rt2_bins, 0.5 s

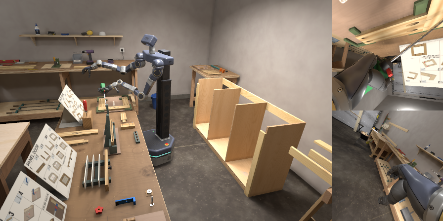R 628 -603 234, 31 -22 -93, 64 -68 37, 76, tips 15 1 125, 21 92 125, 4 92 126, -13 93 122, -27 91 108. L 592 -150 176, 98 -3 22, -18 48 86, 0, tips 16 -36 119, 20 -51 123, 5 -43 120, -12 -48 119, -29 -62 109. Base. Camera 1050 1987 924, -47 -77 -42, -86 51 3

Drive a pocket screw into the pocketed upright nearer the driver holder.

0 128 128 128 128 128 128 52 128 128 128 128 128 128 128 128 128 128 128 128 128 128 128 119 54 101 162 141 101 255 128 128 128 128 128 128 128 128 128 128 128 128 128 128 128 128 128 128
